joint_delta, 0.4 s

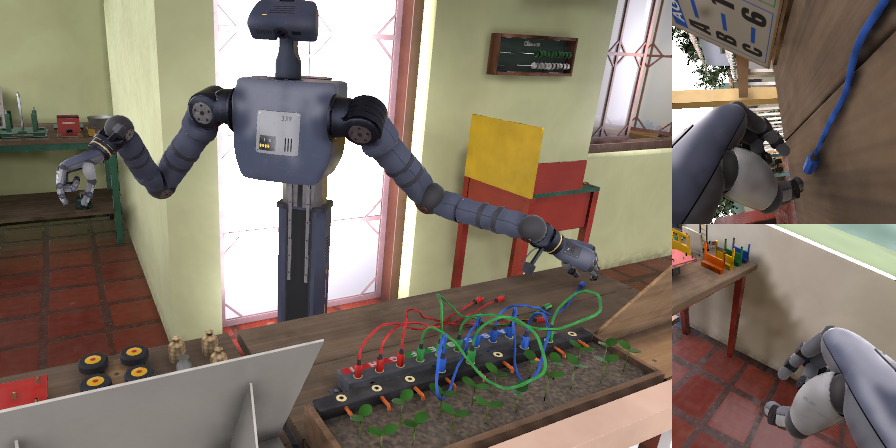R joints -11 37 32 140 30 -89 51, 419 -413 214, 36 16 -92, 74 -65 17, 15, tips 15 25 124, 15 68 126, 6 43 74, -10 40 66, -21 39 59. L joints -36 29 68 79 -7 -52 7, -33 841 37, -64 35 -69, -41 -91 -8, 14, tips 15 -26 125, 15 -67 125, 6 -44 74, -10 -40 66, -21 -39 59. Torso joints 719. Base. Camera 1451 557 611, -91 -26 -32, -29 96 4

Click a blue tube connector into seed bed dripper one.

R500500499500500500500499t500500500i500500500m500500500r500500499l500500500 L528499484457464524523501t500500500i500499500m500500501r500500500l500500500 B500500500
